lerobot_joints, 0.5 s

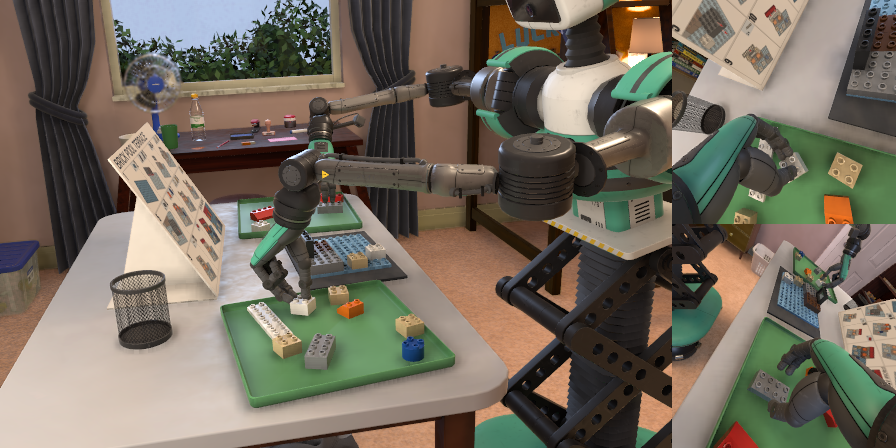R joints 115 91 -111 80 129 -80 -91, 422 -503 51, -1 0 -100, 29 96 0, 44, tips 15 17 124, 24 76 125, 7 76 125, -10 40 66, -21 40 59. L joints 93 16 -82 59 81 -71 1, 635 34 38, -26 17 -95, -71 63 31, 12, tips 16 -31 124, 22 -58 125, 9 -59 124, -10 -43 56, -22 -42 51. Torso joints 173. Base. Camera 831 966 459, -26 -92 -30, -96 29 -4
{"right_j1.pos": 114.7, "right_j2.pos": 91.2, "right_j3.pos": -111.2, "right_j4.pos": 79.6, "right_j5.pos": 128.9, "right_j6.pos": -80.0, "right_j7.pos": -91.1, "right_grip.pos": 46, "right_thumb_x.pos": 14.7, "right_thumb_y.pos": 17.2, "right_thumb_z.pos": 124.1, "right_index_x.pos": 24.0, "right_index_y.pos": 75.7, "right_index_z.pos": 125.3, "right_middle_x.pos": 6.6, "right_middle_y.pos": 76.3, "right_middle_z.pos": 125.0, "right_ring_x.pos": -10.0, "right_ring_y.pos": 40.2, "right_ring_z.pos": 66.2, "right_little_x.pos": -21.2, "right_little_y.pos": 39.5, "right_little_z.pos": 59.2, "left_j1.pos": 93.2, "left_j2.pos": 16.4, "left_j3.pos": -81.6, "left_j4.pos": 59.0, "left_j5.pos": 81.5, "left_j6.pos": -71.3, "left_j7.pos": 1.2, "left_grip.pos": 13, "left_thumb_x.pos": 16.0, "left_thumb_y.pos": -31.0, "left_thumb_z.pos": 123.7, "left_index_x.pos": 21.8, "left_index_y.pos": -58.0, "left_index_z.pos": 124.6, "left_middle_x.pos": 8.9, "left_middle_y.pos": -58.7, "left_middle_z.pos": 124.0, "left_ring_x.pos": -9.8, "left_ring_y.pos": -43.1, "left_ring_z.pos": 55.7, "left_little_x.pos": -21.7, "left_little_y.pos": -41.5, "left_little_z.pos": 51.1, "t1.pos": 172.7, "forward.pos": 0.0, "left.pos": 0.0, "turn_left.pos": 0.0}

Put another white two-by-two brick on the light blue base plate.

{"right_j1.pos": 114.7, "right_j2.pos": 91.1, "right_j3.pos": -111.2, "right_j4.pos": 79.6, "right_j5.pos": 128.9, "right_j6.pos": -80.0, "right_j7.pos": -91.1, "right_grip.pos": 46, "right_thumb_x.pos": 14.5, "right_thumb_y.pos": 17.0, "right_thumb_z.pos": 124.1, "right_index_x.pos": 24.0, "right_index_y.pos": 75.7, "right_index_z.pos": 125.2, "right_middle_x.pos": 6.5, "right_middle_y.pos": 75.5, "right_middle_z.pos": 124.9, "right_ring_x.pos": -10.0, "right_ring_y.pos": 40.3, "right_ring_z.pos": 66.3, "right_little_x.pos": -20.9, "right_little_y.pos": 39.5, "right_little_z.pos": 59.2, "left_j1.pos": 92.9, "left_j2.pos": 16.4, "left_j3.pos": -81.7, "left_j4.pos": 59.2, "left_j5.pos": 81.0, "left_j6.pos": -70.9, "left_j7.pos": 1.5, "left_grip.pos": 0, "left_thumb_x.pos": 18.0, "left_thumb_y.pos": -56.4, "left_thumb_z.pos": 112.7, "left_index_x.pos": 21.8, "left_index_y.pos": -49.4, "left_index_z.pos": 120.1, "left_middle_x.pos": 5.4, "left_middle_y.pos": -51.2, "left_middle_z.pos": 119.5, "left_ring_x.pos": -9.9, "left_ring_y.pos": -43.1, "left_ring_z.pos": 57.7, "left_little_x.pos": -21.0, "left_little_y.pos": -40.7, "left_little_z.pos": 51.8, "t1.pos": 172.7, "forward.pos": 0.0, "left.pos": 0.0, "turn_left.pos": 0.0}
